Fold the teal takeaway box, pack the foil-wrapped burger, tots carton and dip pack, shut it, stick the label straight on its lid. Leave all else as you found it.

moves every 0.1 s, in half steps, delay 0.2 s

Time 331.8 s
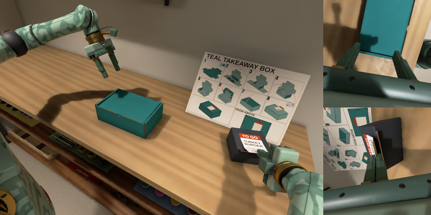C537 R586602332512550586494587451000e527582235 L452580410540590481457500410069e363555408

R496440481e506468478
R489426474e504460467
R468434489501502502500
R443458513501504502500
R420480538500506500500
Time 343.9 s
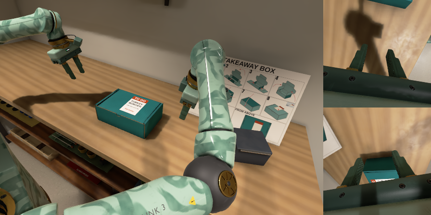C537 R526589361492597522457517411060e523569285 L414587414523597508457518412041e331552400

hold
R499498498
hold
hold
hold
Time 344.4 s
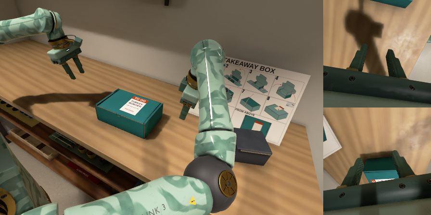C537 R526589361492597523457517411060e524569285 L413587414523597508457518412041e331552400

hold
hold
hold
hold
hold
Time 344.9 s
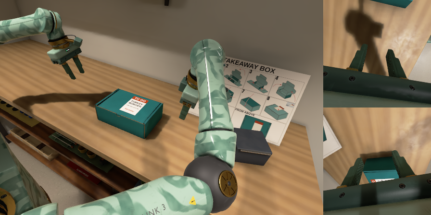C537 R526588361492597523457517411060e524569285 L413587414523597508457518412041e331552400

hold
hold
hold
hold
hold
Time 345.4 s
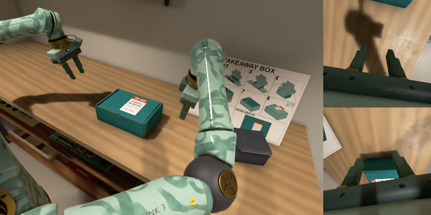C537 R526589361492597523457517411060e524569285 L413587414523597508457518412041e331552400

done
